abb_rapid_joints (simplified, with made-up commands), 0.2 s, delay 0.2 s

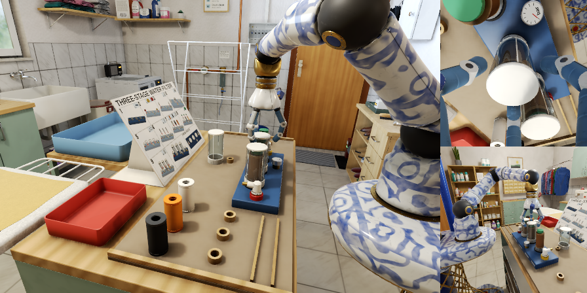R joints -42 52 -91 113 54 76 168, 431 -134 159, 0 -1 -100, -57 82 0, 67, tips 0 -41 146, 36 21 147, -36 21 146. Torso joints 558. Base. Camera 348 620 422, 25 -89 -37, -96 -28 2
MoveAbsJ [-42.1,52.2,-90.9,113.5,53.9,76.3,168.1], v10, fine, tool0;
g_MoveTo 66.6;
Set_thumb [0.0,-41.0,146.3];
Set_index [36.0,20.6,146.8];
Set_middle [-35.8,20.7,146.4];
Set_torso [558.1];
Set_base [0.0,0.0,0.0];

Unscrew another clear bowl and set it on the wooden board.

MoveAbsJ [-42.1,52.1,-90.9,113.5,53.9,76.3,168.0], v10, fine, tool0;
g_MoveTo 36.7;
Set_thumb [0.0,-14.0,138.9];
Set_index [4.6,3.0,134.8];
Set_middle [-4.4,2.2,134.2];
Set_base [0.0,-0.1,0.0];
